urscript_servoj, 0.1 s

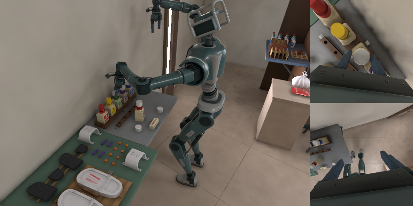R joints 141 27 -128 65 -47 101 -153, 505 -237 463, 0 0 -100, 0 -100 0, 110. L joints 80 48 -83 86 -112 86 -103, 565 313 153, 22 17 -96, 62 -78 1, 56. Torso joints 415. Base. Camera -225 1368 985, 34 -74 -58, -91 -42 1
servoj([2.4587, 0.4747, -2.2366, 1.1414, -0.8154, 1.7579, -2.6706]) # right
rq_move(0) # right
servoj([1.4041, 0.8363, -1.4406, 1.5030, -1.9553, 1.4977, -1.7974]) # left
rq_move(125) # left
set_torso([0.415])
set_base([0.000, 0.000, 0.0000])

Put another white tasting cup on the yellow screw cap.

servoj([1.4263, 0.8364, -1.4307, 1.5038, -1.9349, 1.5289, -1.8062]) # left
set_base([0.000, 0.000, -0.0002])
